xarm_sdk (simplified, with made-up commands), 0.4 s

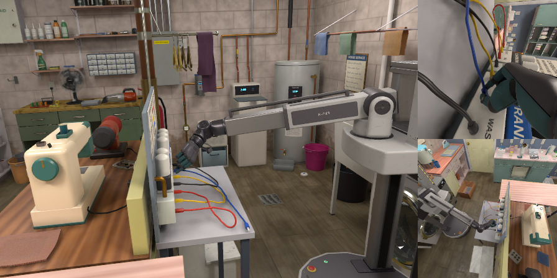R 867 -17 78, 77 11 -63, -13 99 1, 0, tips 17 38 120, 19 59 122, 7 32 70, -8 28 64, -17 31 56. Base. Camera 727 1209 591, 0 -96 -30, -100 1 -4
arm.set_servo_cartesian([867.2, -17.3, 78.4, 179.3, 50.7, -172.9])
arm.set_gripper_position(0)
arm.move_thumb(16.6, 37.8, 120.3)
arm.move_index(19.2, 59.2, 122.0)
arm.move_middle(7.0, 32.5, 69.5)
arm.move_ring(-7.9, 28.5, 63.5)
arm.move_little(-17.0, 30.8, 56.0)
base.move(0.0, 0.0, 0.0)

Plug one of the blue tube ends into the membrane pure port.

arm.set_servo_cartesian([879.9, -17.3, 77.0, 179.4, 50.7, -173.2])
arm.move_thumb(19.2, 65.2, 105.6)
arm.move_index(22.2, 27.2, 107.0)
arm.move_middle(7.0, 32.6, 69.2)
arm.move_ring(-7.7, 28.9, 62.3)
arm.move_little(-16.2, 30.8, 56.8)
